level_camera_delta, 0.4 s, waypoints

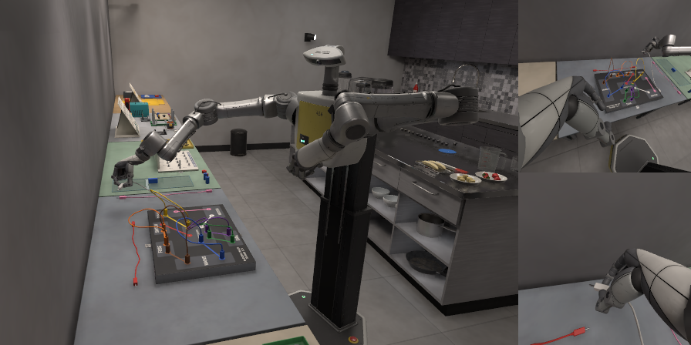R -548 596 1523, -11 94 -32, -96 -1 28, 1, tips 18 38 121, 19 61 123, 7 49 67, -11 46 60. L 153 356 1103, 7 73 68, 92 -31 24, 14, tips 16 -29 122, 18 -72 124, 7 -47 80, -11 -43 71. Base. Camera 759, 1 32 95, 100 -4 0

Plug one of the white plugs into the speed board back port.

R571448481543452495499t504532483i507470478m500500500r500499501 L500500500500501500501t500500500i500500500m500500500r500500500 B500500500
